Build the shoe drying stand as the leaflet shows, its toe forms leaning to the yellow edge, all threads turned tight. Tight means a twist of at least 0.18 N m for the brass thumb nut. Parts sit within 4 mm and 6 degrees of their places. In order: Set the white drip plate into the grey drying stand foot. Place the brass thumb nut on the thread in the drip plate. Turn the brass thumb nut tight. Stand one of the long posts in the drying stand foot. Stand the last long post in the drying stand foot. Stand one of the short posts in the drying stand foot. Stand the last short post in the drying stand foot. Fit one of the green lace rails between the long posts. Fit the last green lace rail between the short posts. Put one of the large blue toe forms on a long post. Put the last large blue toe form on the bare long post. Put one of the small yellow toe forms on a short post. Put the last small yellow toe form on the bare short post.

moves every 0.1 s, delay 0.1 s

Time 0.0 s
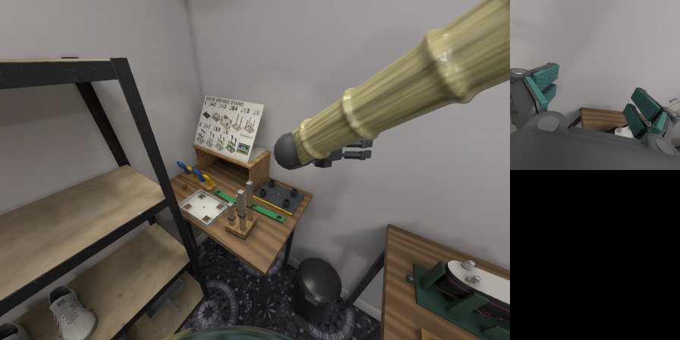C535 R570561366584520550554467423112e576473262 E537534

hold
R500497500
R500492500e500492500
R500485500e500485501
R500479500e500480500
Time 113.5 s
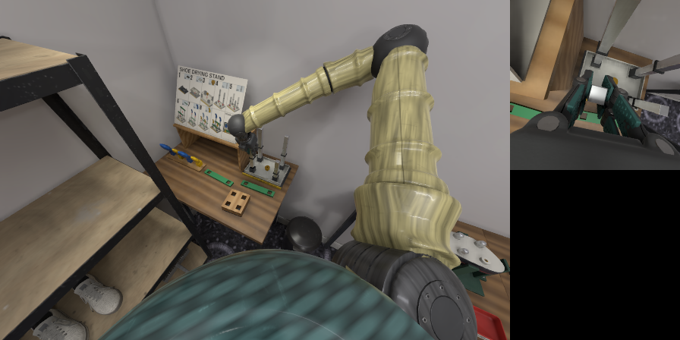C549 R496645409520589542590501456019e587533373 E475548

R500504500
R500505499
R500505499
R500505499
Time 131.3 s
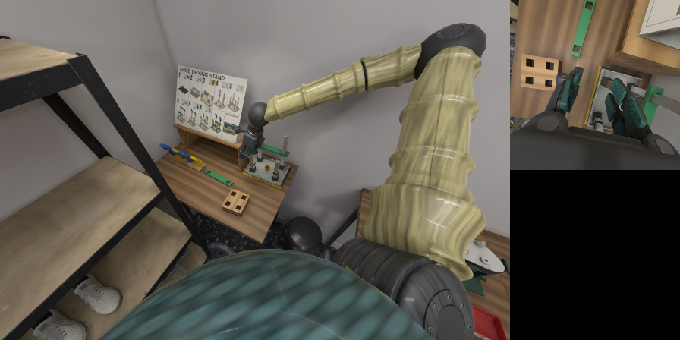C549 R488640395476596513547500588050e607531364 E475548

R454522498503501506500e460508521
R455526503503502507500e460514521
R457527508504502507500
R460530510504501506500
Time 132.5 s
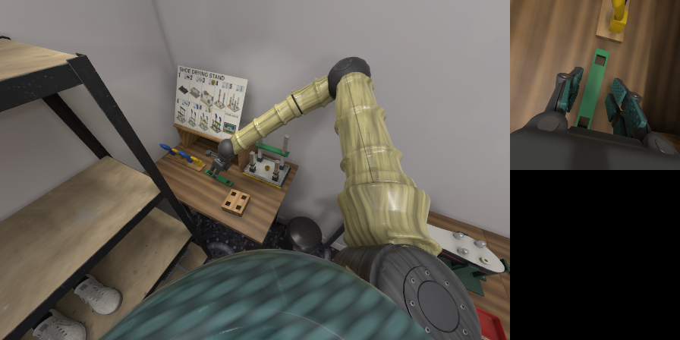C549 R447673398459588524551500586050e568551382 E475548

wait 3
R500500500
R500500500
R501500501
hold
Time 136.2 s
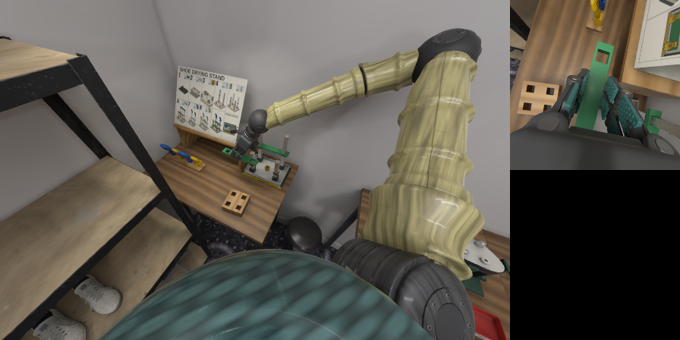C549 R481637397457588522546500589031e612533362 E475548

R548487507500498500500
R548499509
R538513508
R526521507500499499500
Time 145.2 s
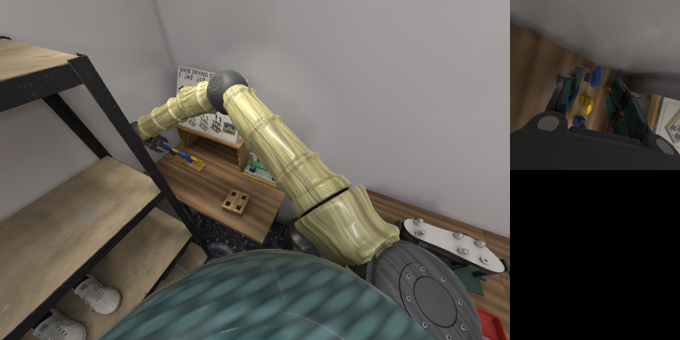C549 R368653428483579559539450577050e482554365 E475548

hold
R500506505499500499500
R500513510499499498500
R498519515
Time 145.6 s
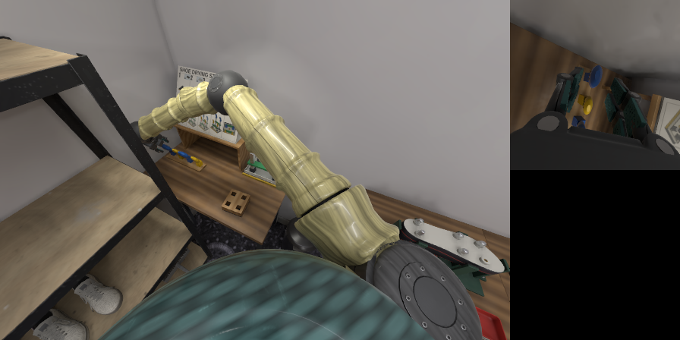C549 R368654429483579559539451578050e482555365 E475548

R497520517
R497519514
R497517512500500500500
R498514511
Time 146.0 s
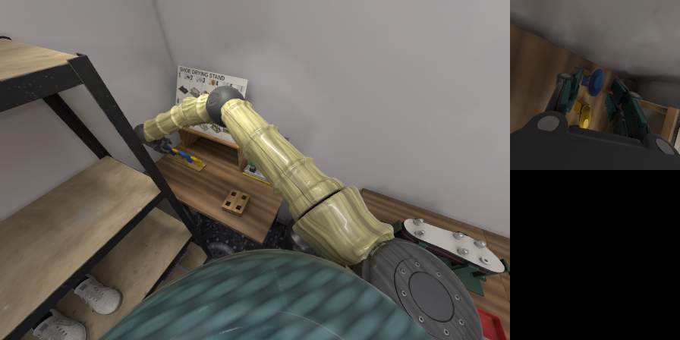C549 R367663435484580558538451578050e479565365 E475548

R498511508
R499505504
hold
R500499500
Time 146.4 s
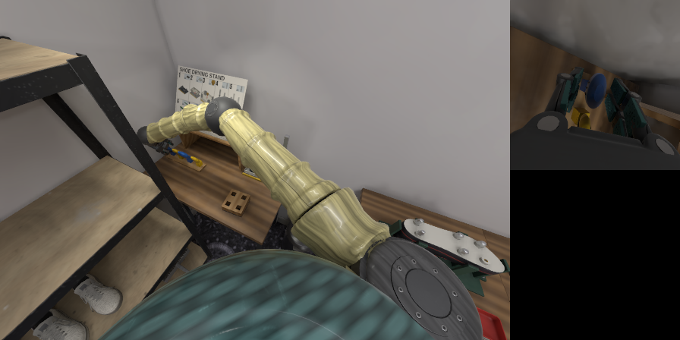C549 R367668439484580558538451579050e477572364 E475548

R500500500500500500464
hold
hold
hold
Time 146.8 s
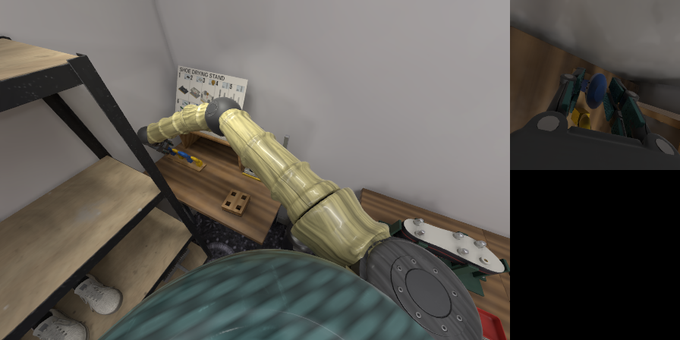C549 R367668439484580558538451579034e477572364 E475548

hold
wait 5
R499499499
hold
hold
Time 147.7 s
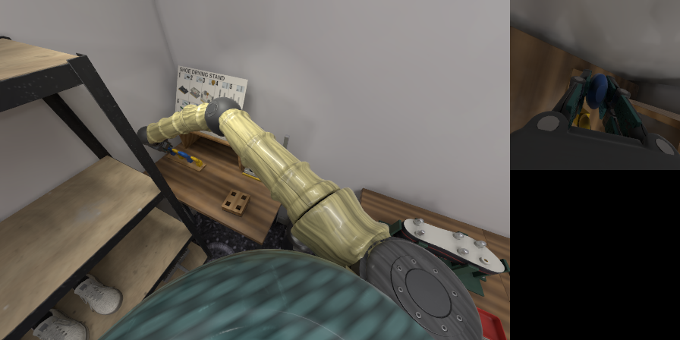C549 R366668439484580558538451578024e477572364 E475548

hold
R500489499
R500479499
R501471499
R502467499
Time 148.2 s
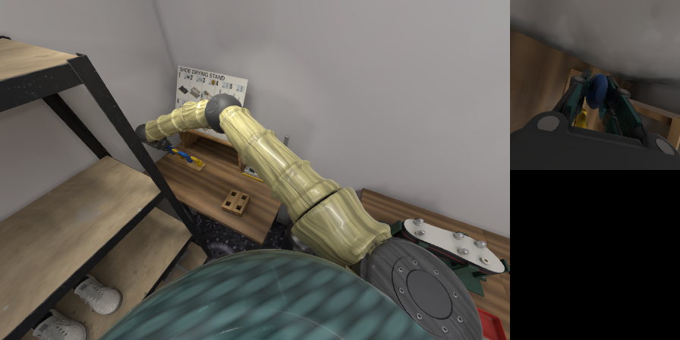C549 R366664439484580558538451578024e478568364 E475548

R506459499
R511454498
R518452496
R525454494
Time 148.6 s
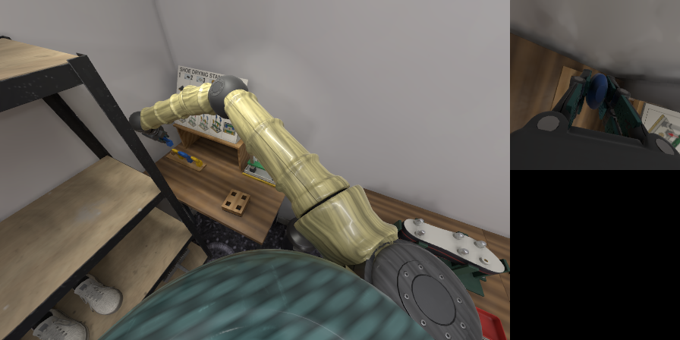C549 R369647438484580558538451578024e483556366 E475548

R530459493499500500500
R534465492
R537470492
R539472491
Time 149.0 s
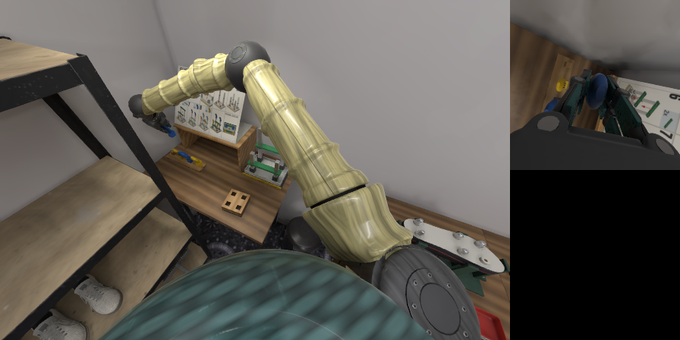C549 R381628435483580558538451579024e498538369 E475548

R542475490499500500500
R545477490
R546478490
R547479489
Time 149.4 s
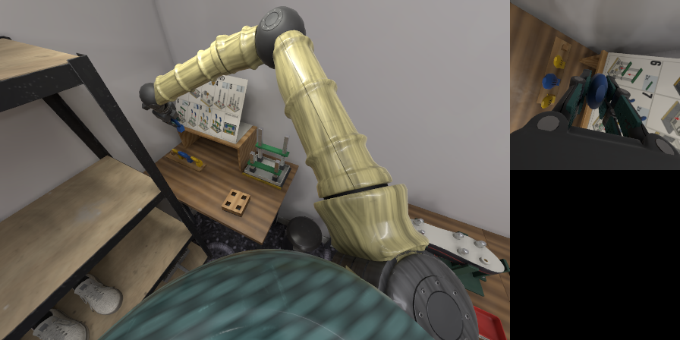C549 R400617431482580558538451579024e517524371 E475548

R548480487
R548480487
R549481487
R549483487498500500500
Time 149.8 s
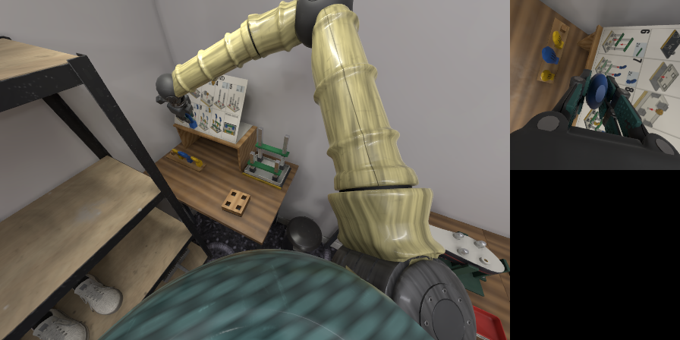C549 R420607426482580558538451579024e538513369 E475548

R548485486
R549485484
R549487484
R550488484
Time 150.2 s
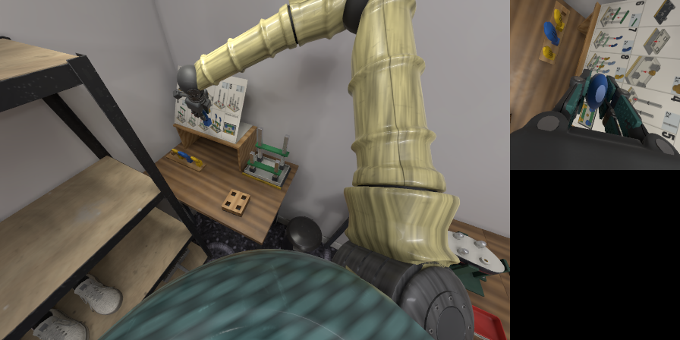C549 R442600420482580557537452579024e561507365 E475548

R550489486
R551490489
R552492493499501500500
R552493498
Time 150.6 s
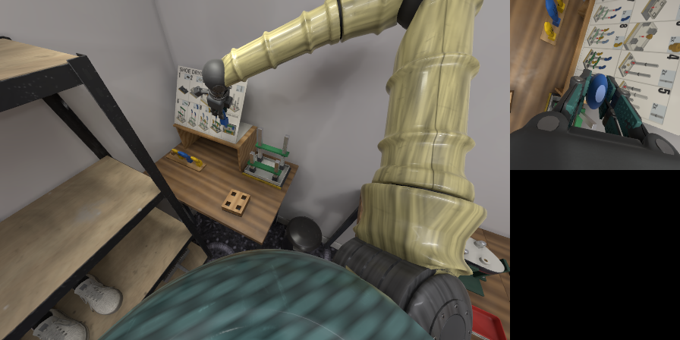C549 R464595414482580557537452579024e584505359 E475548

R552496505
R552499512499500499500
R550504517
R546510520
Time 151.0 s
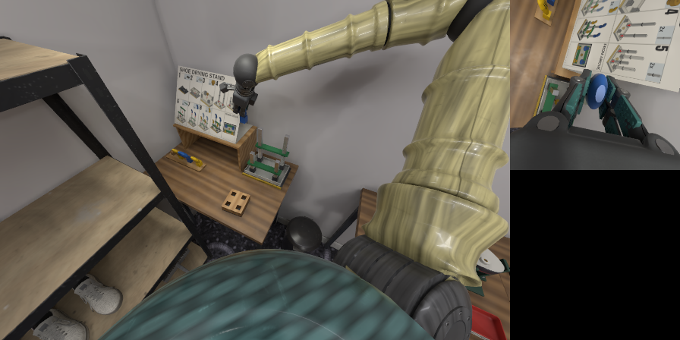C549 R487592416481581556538453580024e607510352 E475548

R535517517e529525495
R523523511e518522500
R511522505e507513502
R503516501
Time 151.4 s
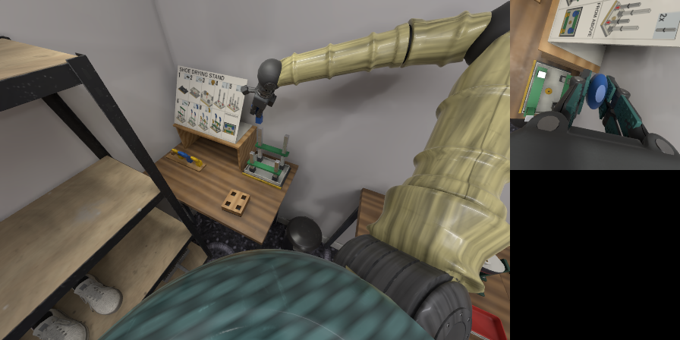C549 R502599424482581556538453580024e620520349 E475548

R500508499500500500500
hold
hold
hold
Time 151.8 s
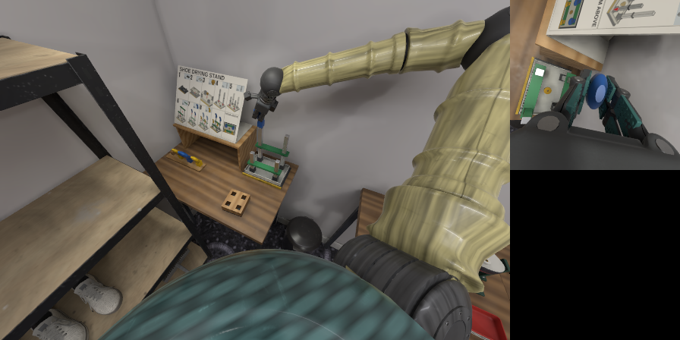C549 R504604424482581556538453580024e621522350 E475548

hold
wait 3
R498499499
hold
hold
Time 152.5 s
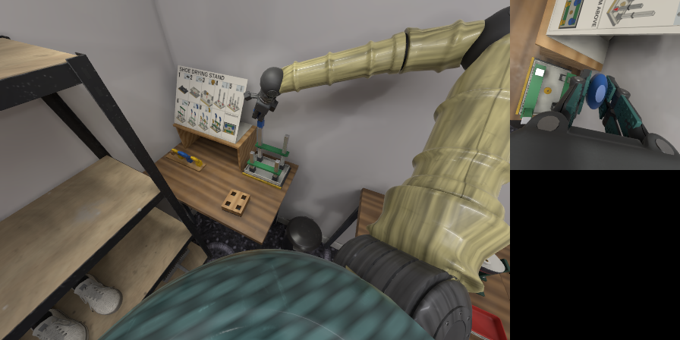C549 R503604424482581556538453580024e621521350 E475548

R500500500
R500500500
R500501500
R499502499500500499500
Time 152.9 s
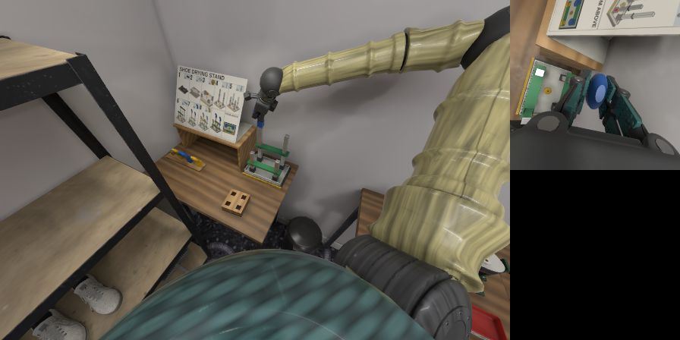C549 R503604424482581556538453580024e621521350 E475548

R499504499501500498500
R499505499501500498500
R500505500500500498500
R500505500
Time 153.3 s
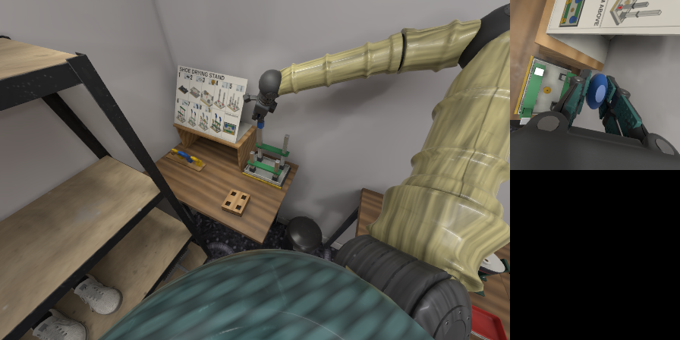C549 R503605424483581557537452580024e620521351 E475548

R500505499
R500505499
R500505499
R500505500
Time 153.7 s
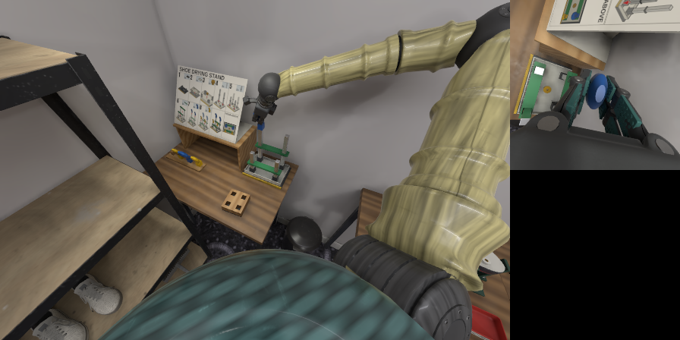C549 R503608424484581556536452580024e619521351 E475548

R499505500
R499505500
R500505499
R500505499
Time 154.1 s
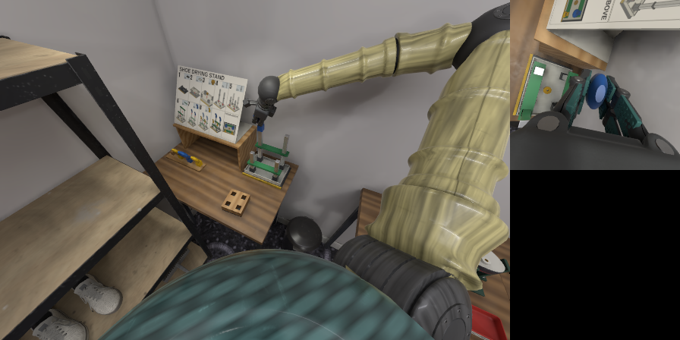C549 R503610424484581556536452580024e618522352 E475548

R500506499
R499505500
R499504500
hold
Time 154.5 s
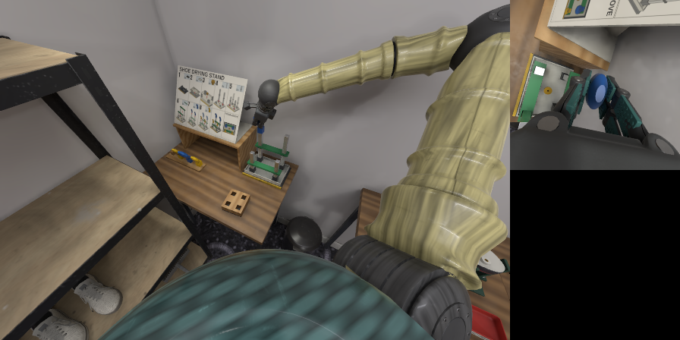C549 R503613424484581556536452580024e618523353 E475548

hold
hold
R500501500500500500520
hold
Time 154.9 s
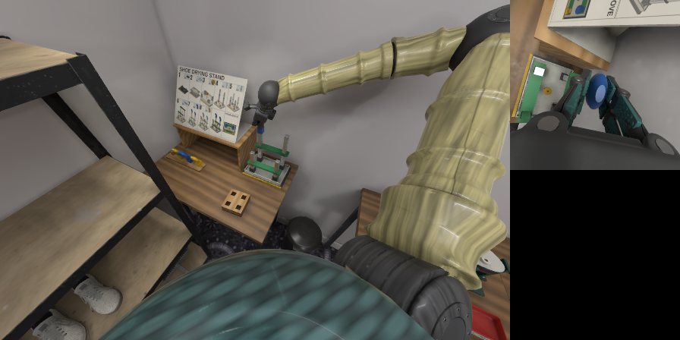C549 R503613424484581557536451580024e618523353 E475548

hold
hold
hold
hold
R501490493
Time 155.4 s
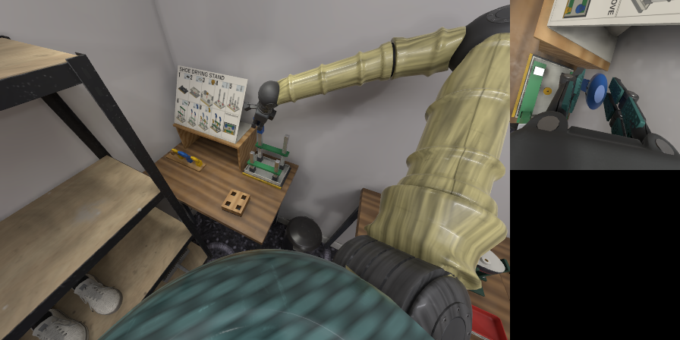C549 R503614424484581557536452580044e618523353 E475548

R503481487
R504474482
R501472479
R491473478
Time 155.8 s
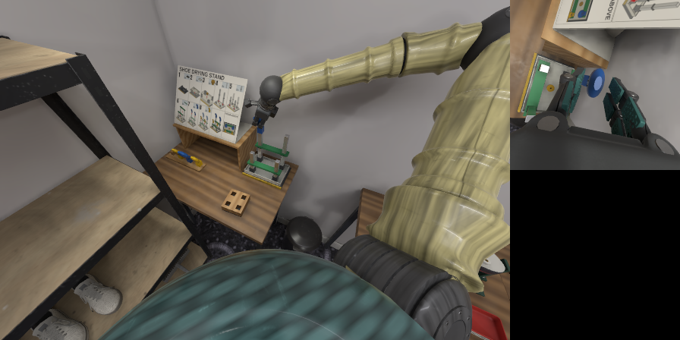C549 R505607419484581557536451580044e621521349 E475548

R477476478499501499500
R461486483499501498500
R450498488499501498506
R446507492499501498500e441480523
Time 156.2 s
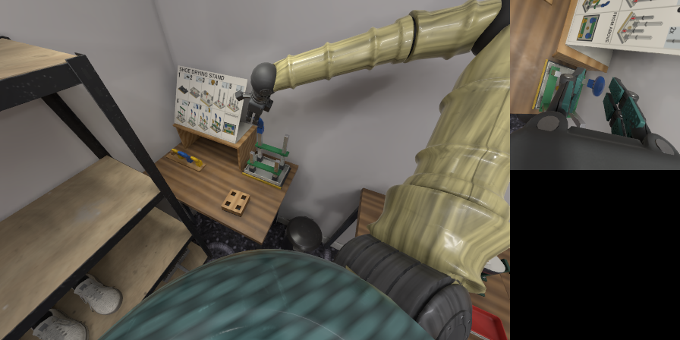C549 R496597410485581556536451579044e614512349 E475548

R447511495499501498500e440486523
R449515497499501498500e439491522
R449518498500501499500
R450521498500501499500
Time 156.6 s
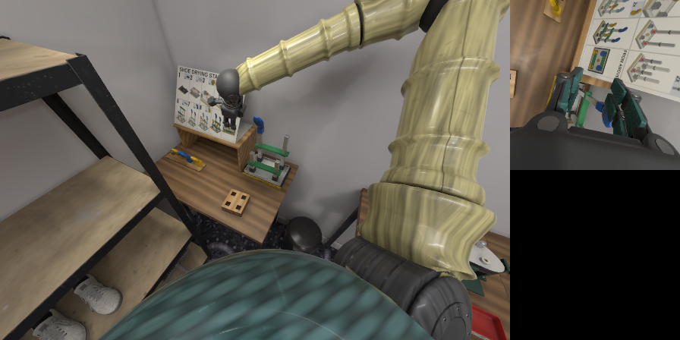C549 R473602407490583555536451580050e587505358 E475548

R451523499499501498500
R453525500499502498500
R453526501
R454526501500501498500
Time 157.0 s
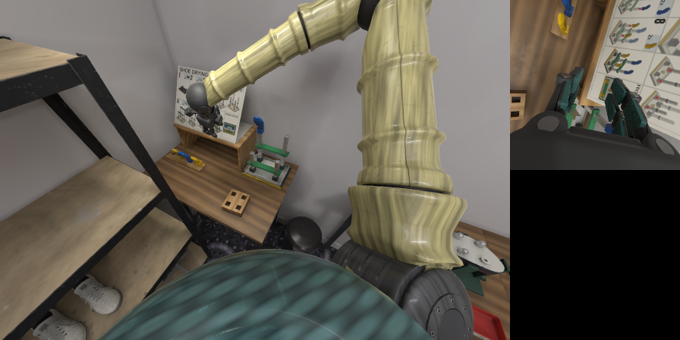C549 R451612407494584554537451579050e560506365 E475548

R454527501499501498500
R454527501499501498500
R453526502500501498500
R454525502500501499500
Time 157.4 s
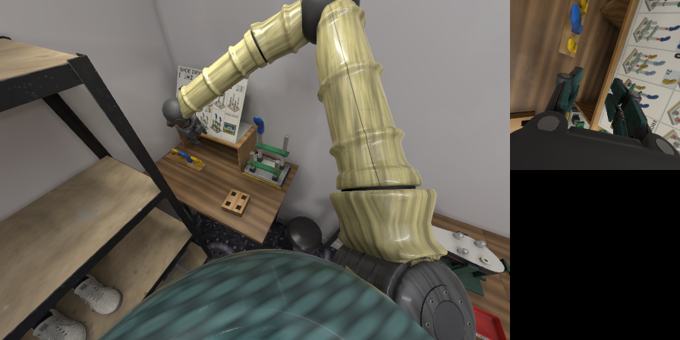C549 R431625407498585553537451579050e535513369 E475548

R454526502500501499500
R455527504500501499500
R456528506500501499500
R462530508500501499500
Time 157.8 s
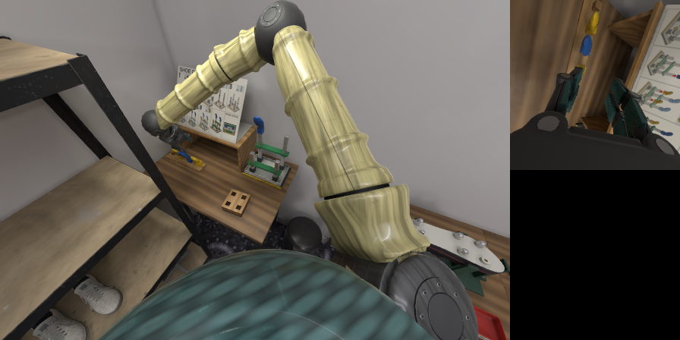C549 R410637408501585552537451579050e511525369 E475548

R470531510
R483526512
R494518511501500500500
R499509507
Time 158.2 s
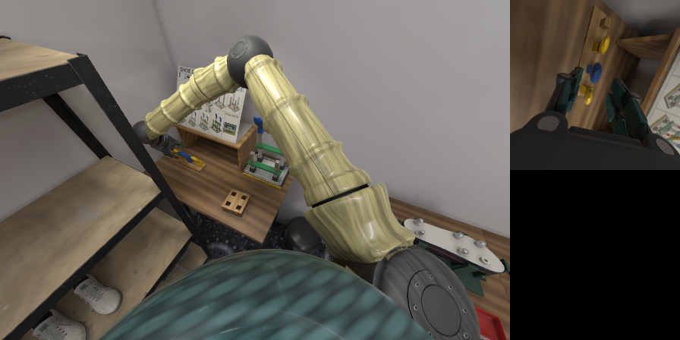C549 R397650411503585552538451579050e497538369 E475548

hold
hold
hold
hold
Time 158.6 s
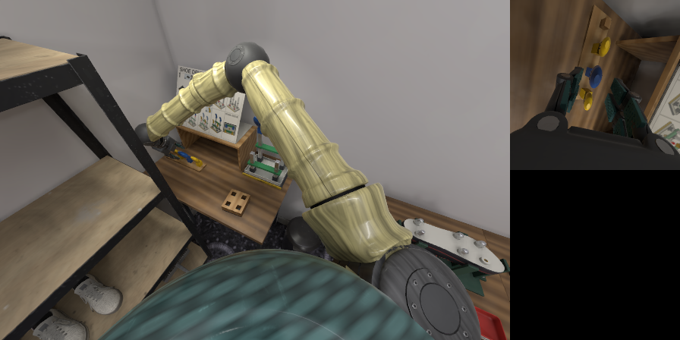C549 R396652413504585552538450578050e496540369 E475548

hold
hold
R501500501
hold
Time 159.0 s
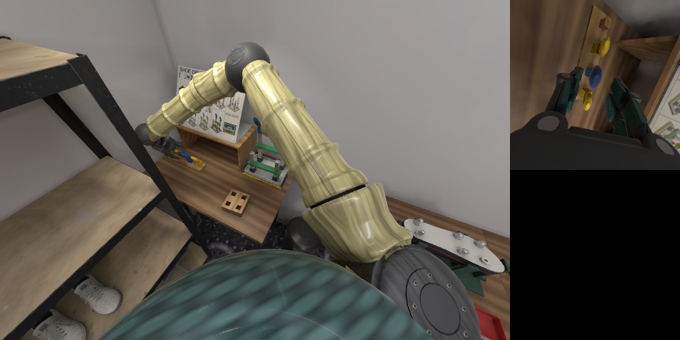C549 R396652413503585552538450578050e496540369 E475548

hold
hold
R501506504499500500500
R502514508
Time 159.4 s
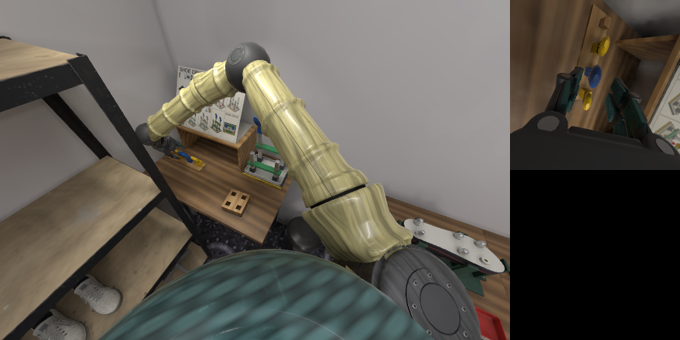C549 R396652414503585552538450578050e496540369 E475548

R503521512
R502523513500500499500
R501520513
R501518510
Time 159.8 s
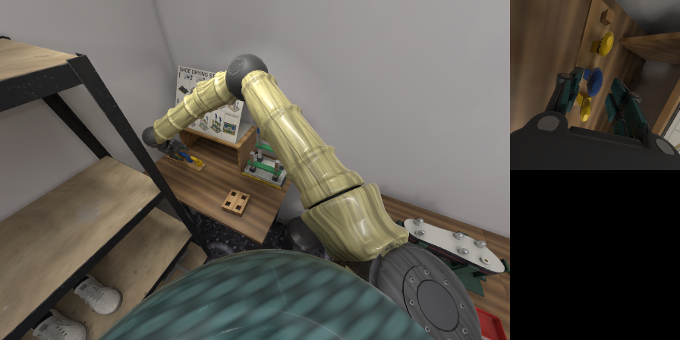C549 R397661419504586551537451579050e495547370 E475548

R501515509
R501513507
R501507504
hold
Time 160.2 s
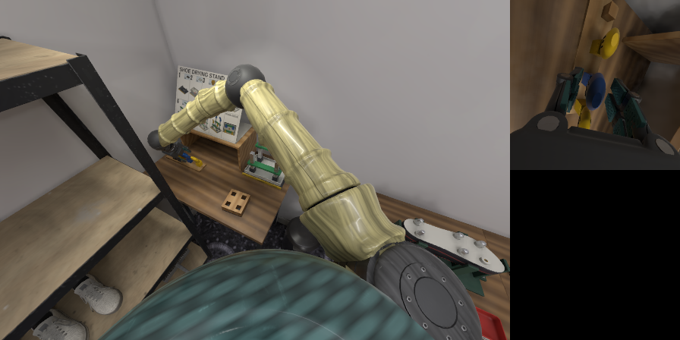C549 R398668423504586551537451579050e494553371 E475548

hold
R500499499500500500464
hold
hold
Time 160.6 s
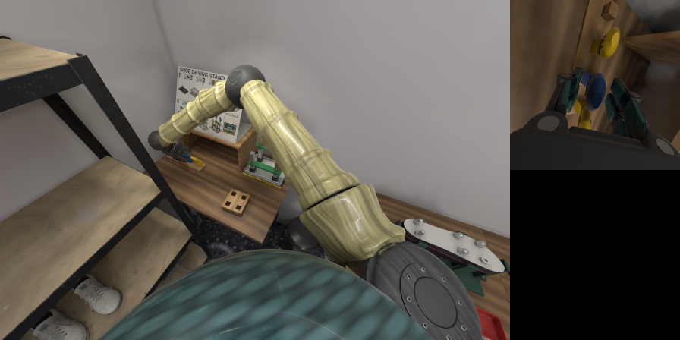C549 R398668423504586551537451579044e494553371 E475548

hold
hold
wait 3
R500489500
R500478500
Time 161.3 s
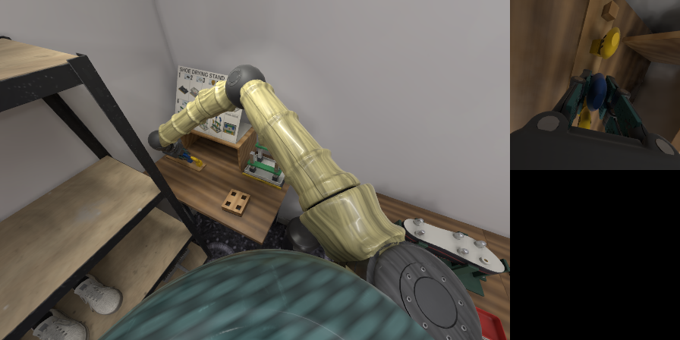C549 R398668423504586552537451579024e494553371 E475548

R501469499
R502466499
R506458498
R512453495
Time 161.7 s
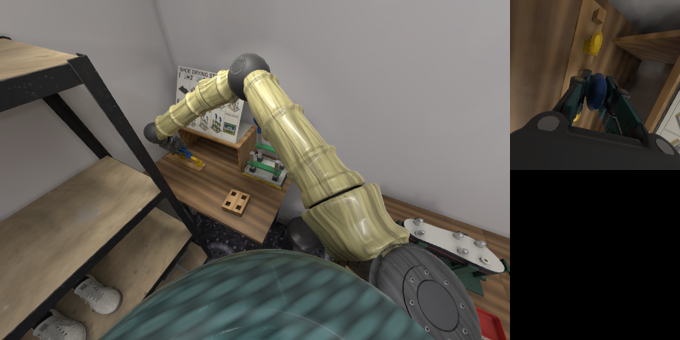C549 R398656423504585552537451579024e497545371 E475548

R521452493
R529456490499500500500
R537464488
R543472487499501500500
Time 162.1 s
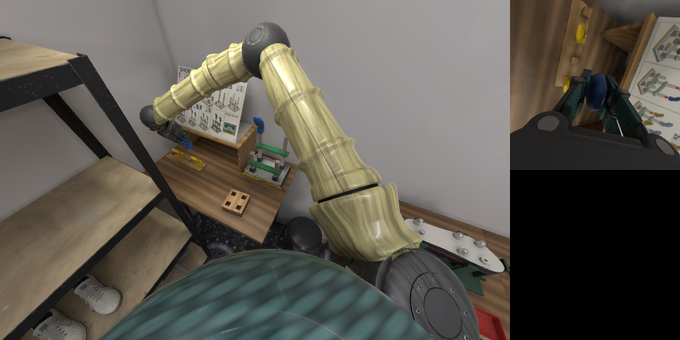C549 R407636420503585552537451579024e509530371 E475548

R546478485
R548481484
R550483483
R550484483
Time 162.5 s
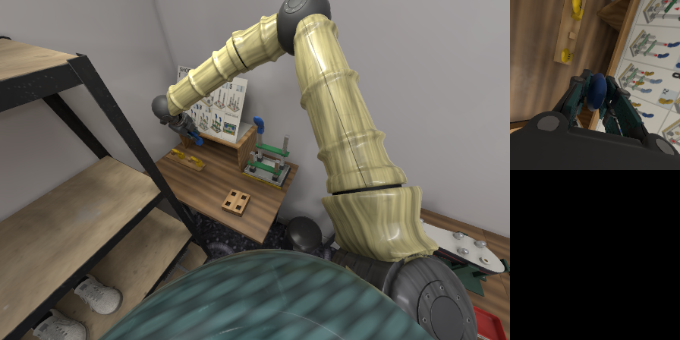C549 R426625414503586552538451579024e529517370 E475548

R549484483
R549483483
R549483482e552488491
R549482482498501500500e553490489
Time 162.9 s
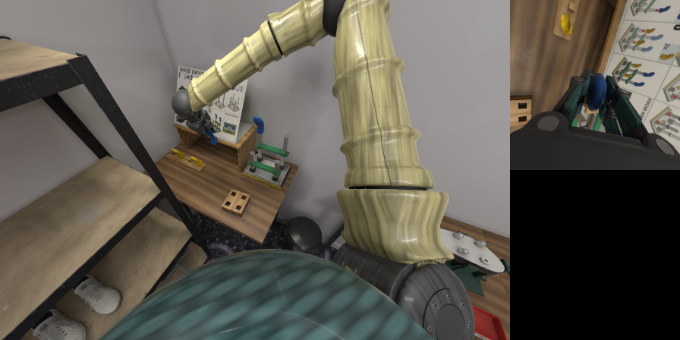C549 R448617407503586552538451579024e550508367 E475548

R549482483e553490486
R549482483
R550483486
R551483490
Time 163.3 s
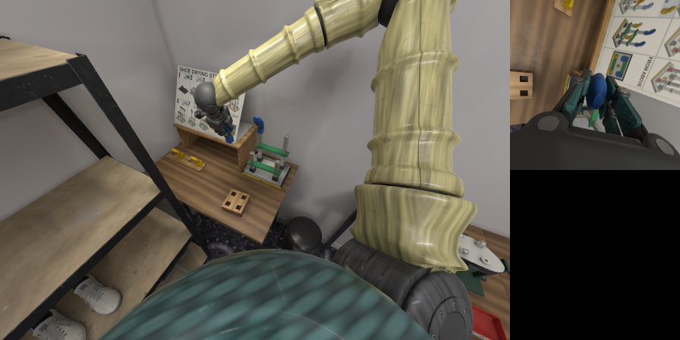C549 R470609399503586551538452579024e574504361 E475548

R552484495
R553485500
R553485504
R552486508e558520478
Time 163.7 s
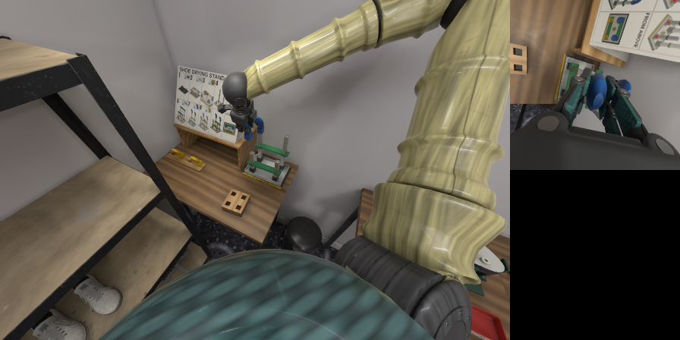C549 R492602397503586550538452579024e600504352 E475548

R552488512499501499500
R552490515
R552494516
R550499515
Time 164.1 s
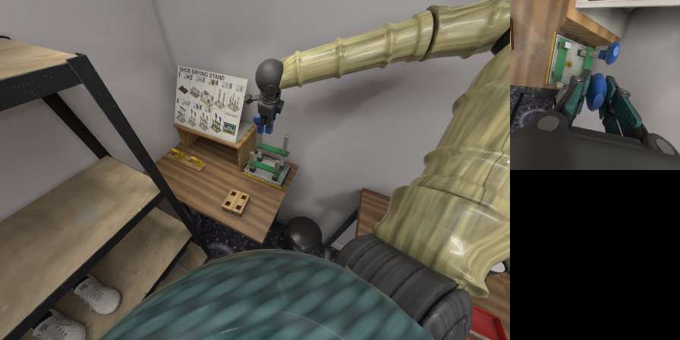C549 R515596402503587550538453580024e625514342 E475548

R542509513500500500500
R530517510
R517519506
R506516502
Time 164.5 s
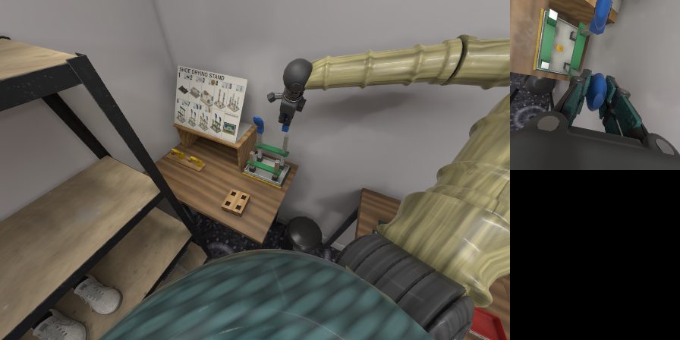C549 R533599408502587549538454580024e641528335 E475548

R500509499
hold
hold
hold
